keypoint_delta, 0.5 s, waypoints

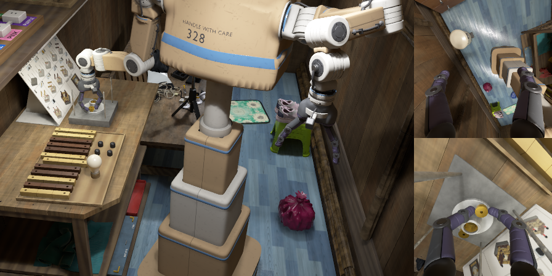R -436 1047 1673, 0 100 1, -87 0 -49, 24, tips 0 -23 145, 0 17 146. L 303 646 893, 0 100 0, -92 0 40, 126, tips 0 75 146, 0 -74 147. Base. Camera 1113, 4 57 82, 100 -7 0

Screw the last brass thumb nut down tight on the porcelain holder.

R499500502485501472517501521t500526489i500465481 L500500500499500500499500500 B500500500
